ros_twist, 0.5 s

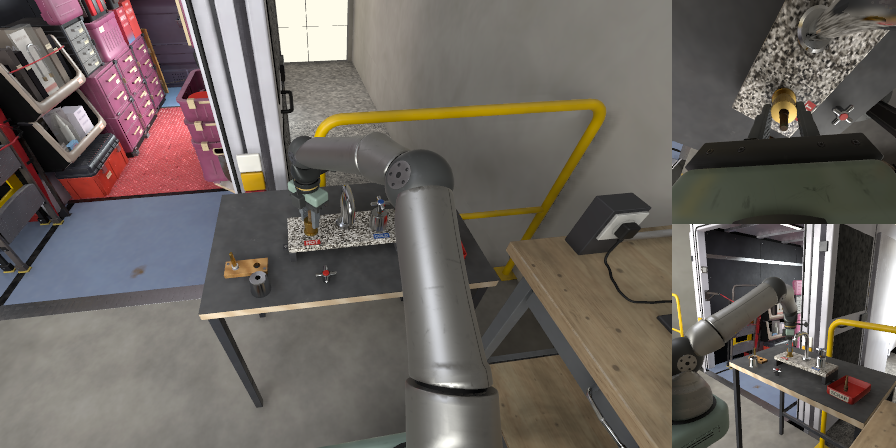R 682 114 106, 0 0 -100, -78 -62 0, 34. Base. Head -8 44. Camera 14 138 736, 71 -10 -70, -15 -99 0

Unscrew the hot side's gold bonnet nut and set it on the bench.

twist: {linear: {x: -0.001, y: 0.001, z: 0.001}, angular: {x: 0.00, y: -0.01, z: 2.20}}
gripper: {position: 0.000}
cmd_vel: {linear: {x: 0.000, y: 0.000}, angular: {z: 0.000}}
head: {pan: 0.00, tilt: 0.00}
